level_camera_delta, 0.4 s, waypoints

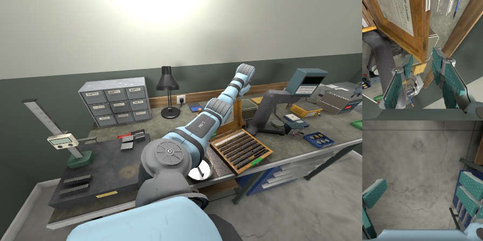R 569 453 -158, 0 100 0, -25 0 97, 120. L 344 348 667, 29 77 57, -42 -43 80, 36. Camera 1529, 0 63 77, 100 0 0

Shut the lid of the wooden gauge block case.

R500500499 L499509505502500500500
